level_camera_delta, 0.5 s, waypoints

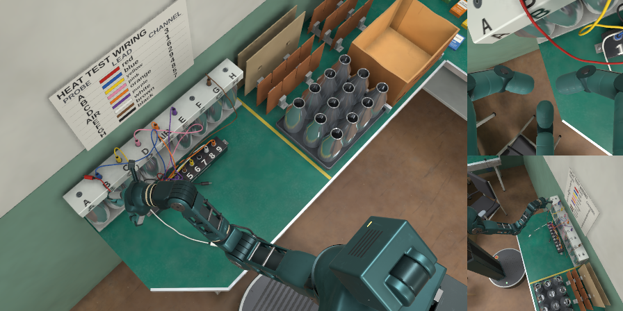R -301 1249 371, -50 86 8, 85 51 -11, 25, tips 0 -21 137, 18 10 136, -18 11 137. Base. Camera 1505, 1 92 39, 100 -1 0

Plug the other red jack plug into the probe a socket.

R505503502497503489500t500500500i500500500m500500500 B500500500
